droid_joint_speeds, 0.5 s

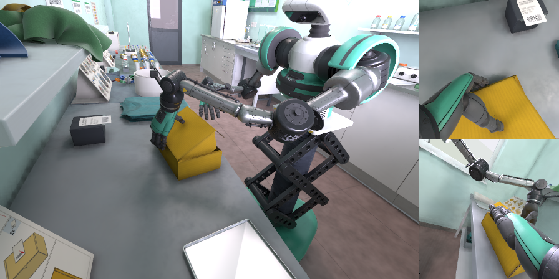R joints 7 38 -10 119 94 -66 -48, 385 -82 858, -3 52 -86, 30 82 48, 29, tips 56 104 75, 27 143 97, 5 153 102, -18 145 98, -39 124 84. L joints 72 13 -52 65 61 -89 64, 586 -6 883, -46 -47 -75, -79 -16 59, 96, tips 15 9 123, 21 -104 125, 4 -106 125, -12 -107 121, -28 -104 102. Torso joints 224. Base. Camera 689 662 1244, -31 -81 -50, -95 32 7

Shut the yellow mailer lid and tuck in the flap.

[0.01, 0.05, -0.06, 0.12, -0.25, 0.08, 0.55, 0.70, 0.000, 0.000, 0.000, 0.000, 0.000, 0.000, 0.000, 0.000, 0.000, 0.000, 0.000, 0.000, -0.003, -0.004, 0.002, -0.01, 0.01, 0.00, 0.02, 0.00, 0.00, 0.01, 0.00, 0.000, 0.004, 0.000, 0.000, 0.000, 0.000, 0.000, 0.000, 0.000, 0.000, 0.000, 0.000, 0.000, 0.000, 0.000, 0.000, 0.000, 0.000, 0.000]
